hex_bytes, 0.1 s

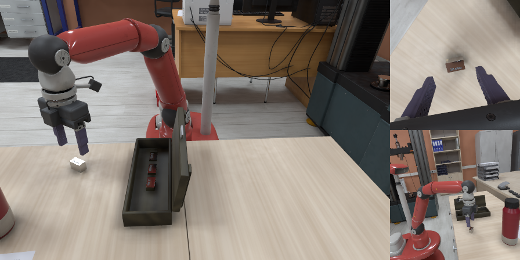R -286 403 545, 0 100 0, 88 0 -48, 64. Camera 480, 2 54 84, 100 -4 0

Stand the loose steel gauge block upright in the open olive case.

8047FF8318008008006B8
